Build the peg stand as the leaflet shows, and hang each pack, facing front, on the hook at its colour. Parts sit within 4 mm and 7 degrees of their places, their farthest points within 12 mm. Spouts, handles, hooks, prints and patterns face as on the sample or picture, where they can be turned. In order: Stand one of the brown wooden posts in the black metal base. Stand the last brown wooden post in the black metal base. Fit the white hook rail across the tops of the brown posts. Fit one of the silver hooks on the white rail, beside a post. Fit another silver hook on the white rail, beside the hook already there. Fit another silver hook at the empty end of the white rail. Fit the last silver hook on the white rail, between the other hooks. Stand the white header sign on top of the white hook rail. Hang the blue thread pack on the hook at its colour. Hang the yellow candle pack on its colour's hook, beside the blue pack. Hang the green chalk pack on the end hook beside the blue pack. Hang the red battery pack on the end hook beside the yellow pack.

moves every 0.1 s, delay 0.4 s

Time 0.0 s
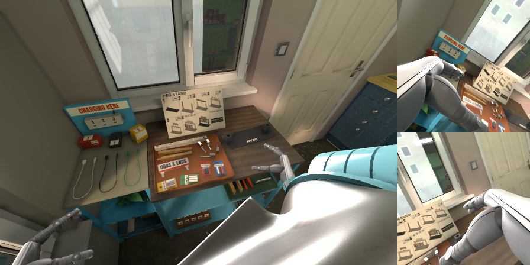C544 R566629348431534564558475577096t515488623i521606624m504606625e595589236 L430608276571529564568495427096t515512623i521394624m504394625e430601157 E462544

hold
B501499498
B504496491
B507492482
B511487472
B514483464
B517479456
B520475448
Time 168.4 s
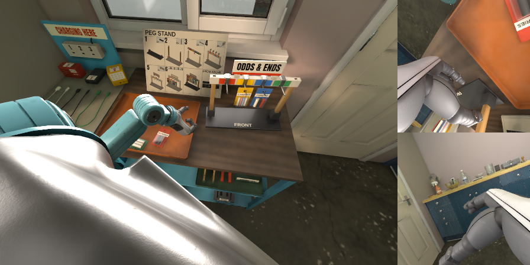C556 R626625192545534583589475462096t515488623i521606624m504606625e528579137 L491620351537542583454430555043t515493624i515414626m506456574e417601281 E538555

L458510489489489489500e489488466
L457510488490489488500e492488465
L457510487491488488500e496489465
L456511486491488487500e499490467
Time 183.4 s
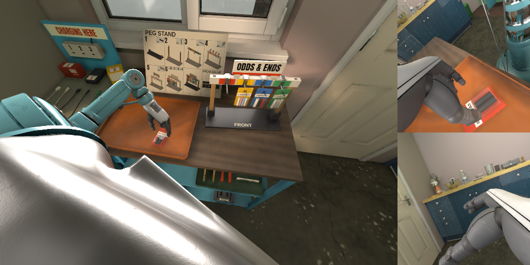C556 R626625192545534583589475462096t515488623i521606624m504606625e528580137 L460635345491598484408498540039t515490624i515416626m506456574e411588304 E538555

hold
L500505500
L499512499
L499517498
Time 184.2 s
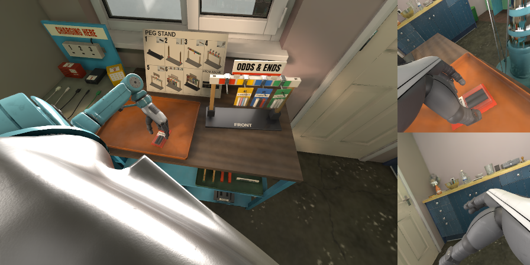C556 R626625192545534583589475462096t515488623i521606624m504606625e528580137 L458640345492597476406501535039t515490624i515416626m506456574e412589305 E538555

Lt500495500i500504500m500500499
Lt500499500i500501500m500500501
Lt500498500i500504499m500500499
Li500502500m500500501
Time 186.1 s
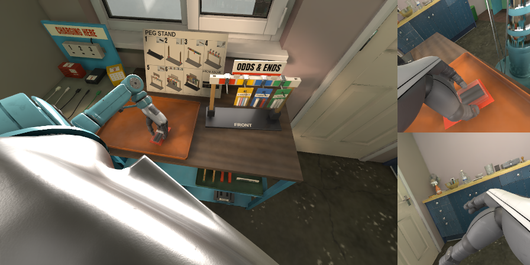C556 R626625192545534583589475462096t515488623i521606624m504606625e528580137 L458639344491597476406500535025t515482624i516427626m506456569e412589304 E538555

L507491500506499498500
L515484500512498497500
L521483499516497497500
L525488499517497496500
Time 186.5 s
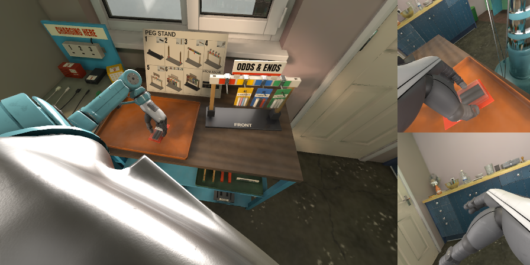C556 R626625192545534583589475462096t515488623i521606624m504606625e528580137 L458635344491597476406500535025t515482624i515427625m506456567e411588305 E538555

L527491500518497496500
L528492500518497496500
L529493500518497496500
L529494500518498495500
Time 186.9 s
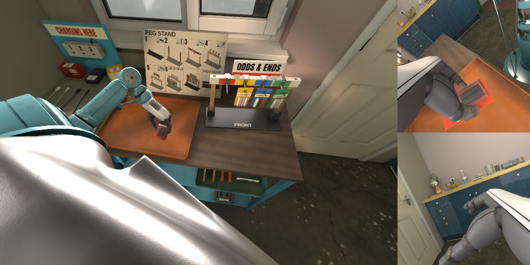C556 R626625192545534583589475462096t515488623i521606624m504606625e528580137 L465630345495600493405497531025t515482624i515427625m506456567e409588301 E538555

L528494500519498495500e510514483
L528495499518497495500
L529494500518497495500
L529493501518498495500
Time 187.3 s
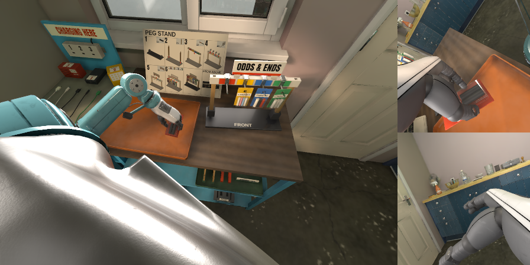C556 R626625192545534583589475462096t515488623i521606624m504606625e528580137 L477627346500598519404495527025t515482624i515427625m506456567e410592295 E538555

L529491500518498495500
L529490500519498495500t499494499
L529488501519498495500
L530487501518499495500e523514482
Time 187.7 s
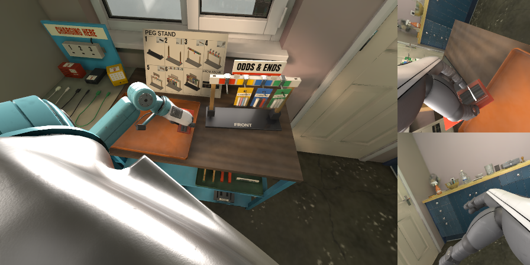C556 R626625192545534583589475462096t515488623i521606624m504606625e528579137 L489624347505590544402495522025t516482624i515427625m506456567e414598288 E538555

L532486501518499495500e527514482
L534484501518498496500e529513483
L536482501519497497500e533512485
L537482502518496497500e532510490
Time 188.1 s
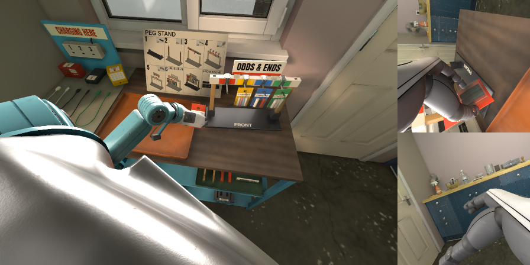C556 R626625192545534583589475462096t515488623i521606624m504606625e528579137 L501619348510575566402497518025t515482624i515427625m506456567e420603281 E538555

L535485504517496497500e526507499
L530488506515496498500e518504506
L522494508512497498500e510501510
L514499509509498498500e504500510
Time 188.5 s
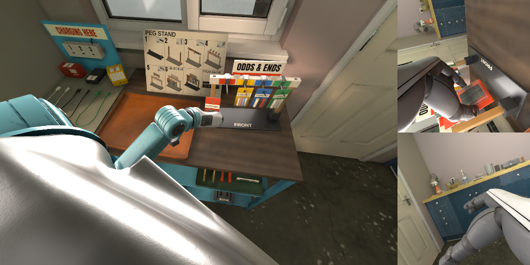C556 R626625192545534583589475462096t515488623i521606624m504606625e528580137 L516612349511554583401498514025t515482624i515427625m506456567e433609275 E538555

L506502507e500499506
Le499499503
hold
hold
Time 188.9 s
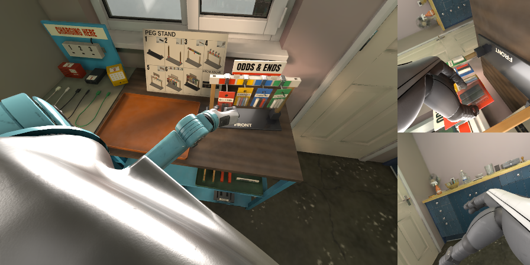C556 R626625192545534583589475462096t515488623i521606624m504606625e528580137 L527607352507537593400499508025t515482624i515427625m506456567e442611276 E538555

hold
L499500503501500500500
L499501506502500500500
L500501508
L501501509
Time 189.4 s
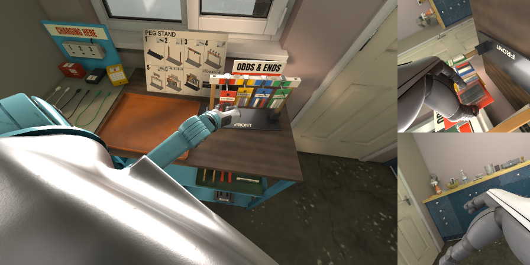C556 R626625192545534583589475462096t515488623i521606624m504606625e528580137 L528607354507534594400500508025t515482624i515427625m506456567e442610278 E538555

L501503509502500500500
L500505511504500500500
L500505514507500499500
L501505517509500499500
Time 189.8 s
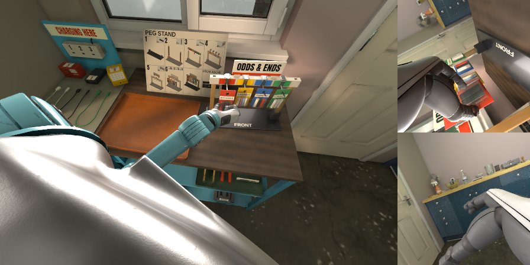C556 R626625192545534583589475462096t515488623i521606624m504606625e528580137 L528608356507533594400500508025t515482624i515427625m506456567e442610279 E538555

L501505515509500500500
L501505512507500500500
hold
hold
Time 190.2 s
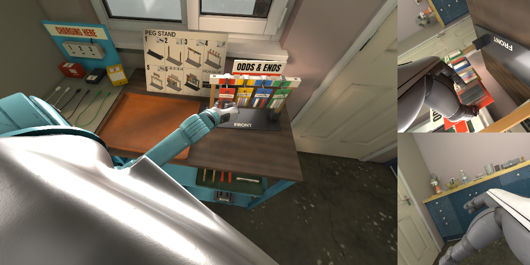C556 R626625192545534583589475462096t515488623i521606624m504606625e528580137 L528609361507527596400500508025t515482624i515427625m506456567e442610280 E538555

L500500500
hold
L500500500
hold
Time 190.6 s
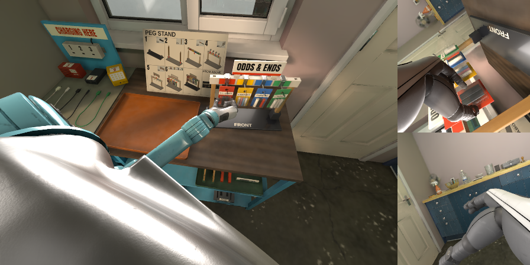C556 R626625192545534583589475462096t515488623i521606624m504606625e528580137 L528611366508518598400499508025t515482624i515427625m506456567e443610280 E538555

L500500500501500500500
L501502500502500499500
L501503500
hold
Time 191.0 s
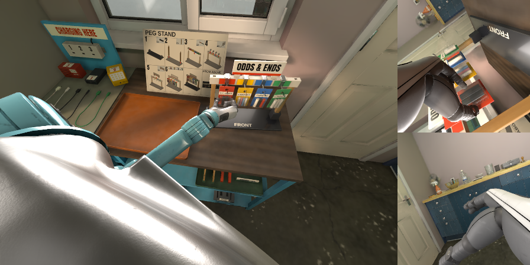C556 R626625192545534583589475462096t515488623i521606624m504606625e528580137 L528611366508518598400499508025t515482624i515427625m506456567e443610281 E538555

Lt500497500i500503500
Lt501500500i500500501
Lt500501500i500499500
Lt500502500i500499500
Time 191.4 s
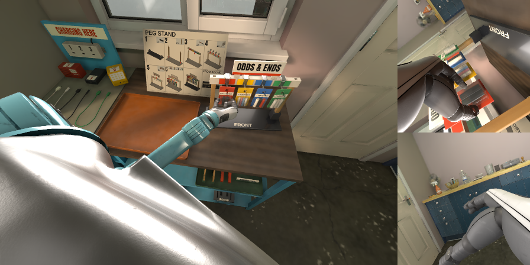C556 R626625192545534583589475462096t515488623i521606624m504606625e528580137 L529611366508516598400500508025t515482624i515427625m506456567e444610279 E538555

Lt500502500i500498499
Lt500503500i500497500
Lt500505500i500493500m500500503
Lt500503500i500495500m500500505
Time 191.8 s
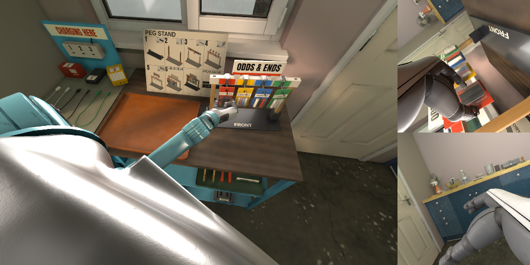C556 R626625192545534583589475462096t515488623i521606624m504606625e528580137 L529611366508516598400500508027t515483624i515426626m506456567e444610279 E538555

Lm500500506
hold
Lm500500503
hold
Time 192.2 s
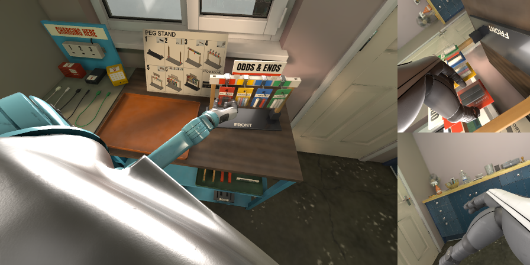C556 R626625192545534583589475462096t515488623i521606624m504606625e528580137 L529611366508516598400500508032t515486624i515422626m506456567e443610279 E538555

hold
L499500494
L499499489501501500500t500502500i500497500
L503497484503503505500t500504500i500496500
L508496482505505510500
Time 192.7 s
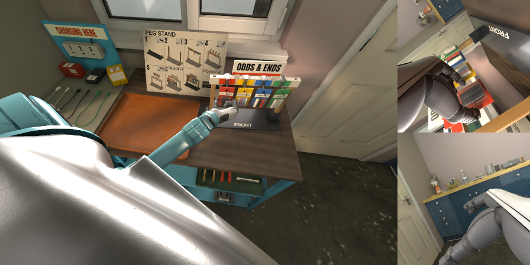C556 R626625192545534583589475462096t515488623i521606624m504606625e528580137 L529611366508516598400500508035t515488624i515419626m506457574e443610279 E538555

L512498484506506514500
L515500488507507516500
L517501492507508517500
L519502495507508517500
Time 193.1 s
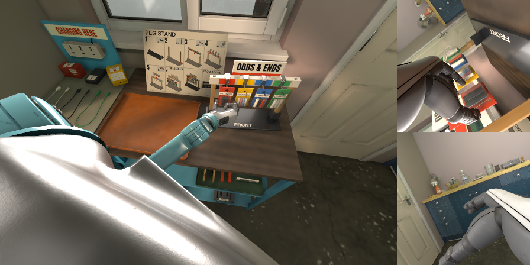C556 R626625192545534583589475462096t515488623i521606624m504606625e528580137 L529611362509515598400498510037t515489624i515417626m506457574e442610277 E538555

L520502496507508517500
L520502497508508517500
L520502497508508517500
L521503498508508517500
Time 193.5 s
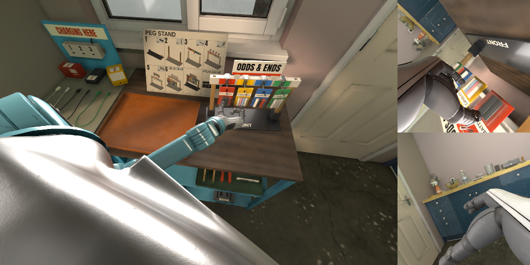C556 R626625192545534583589475462096t515488623i521606624m504606625e528580137 L534610357515509598404478517040t514491624i515415626m506457574e441609284 E538555

L521503498508508517500
L521502498508508516500
L521502498508508516500
L521502498509508516500
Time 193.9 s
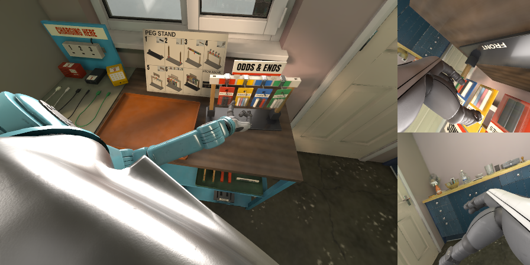C556 R626625192545534583589475462096t515488623i521606624m504606625e528580137 L543611355525503597415453523040t514491624i515415626m506457574e445607295 E538555

L521502498509508516500
L521502498510508515500e520494511
L520503498510508515500e520494509
L518503498510508515500
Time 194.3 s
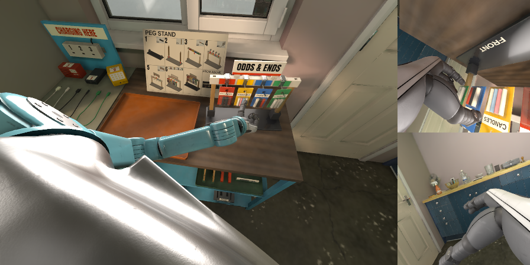C556 R626625192545534583589475462096t515488623i521606624m504606625e528580137 L553612354537498593434429525040t514491624i515415626m506457574e452604304 E538555

L517502499510507516500
L517502499511507515500
L517502499511508515500
L516503501511508515500
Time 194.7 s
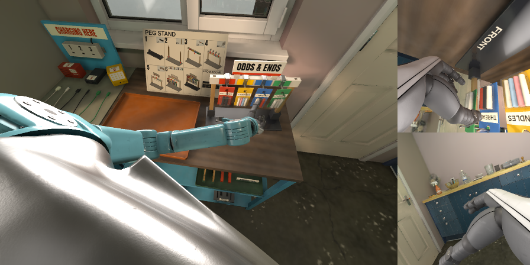C556 R626625192545534583589475462096t515488623i521606624m504606625e528579137 L562612353548494587454413520040t514491624i515415626m506457574e460601309 E538555

L516502503511507515500
L516502506510507514500
L514500511509506512500
L510499514506505510500
